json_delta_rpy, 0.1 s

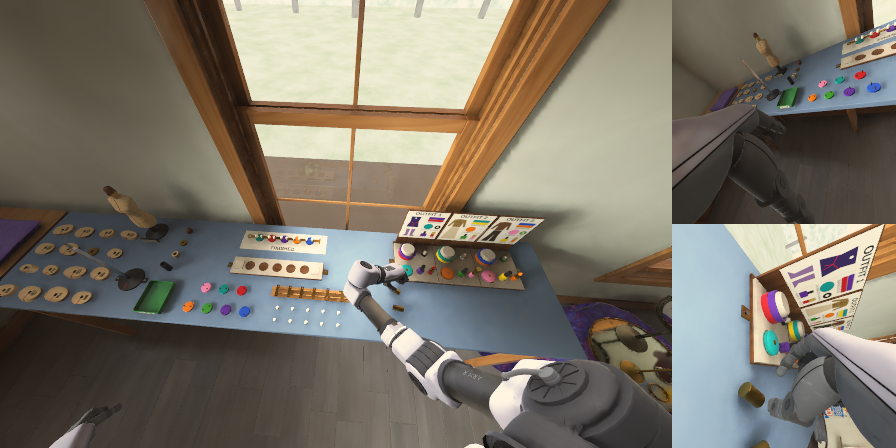R 339 -432 58, -53 -20 -82, 15 -98 13, 17, tips 15 24 124, 22 69 125, 5 44 74, -11 40 66, -27 38 60. L 430 400 239, 0 0 -100, -100 0 0, 96, tips 15 12 123, 26 -105 124, 5 -106 125, -16 -106 122, -40 -102 103. Base. Camera 219 -43 908, 47 -35 -81, -59 -81 0

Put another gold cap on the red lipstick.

{"right": {"position": {"x": -0.4, "y": 1.2, "z": -1.8}, "rotation": {"roll": -0.4, "pitch": 0.3, "yaw": -1.0}}}
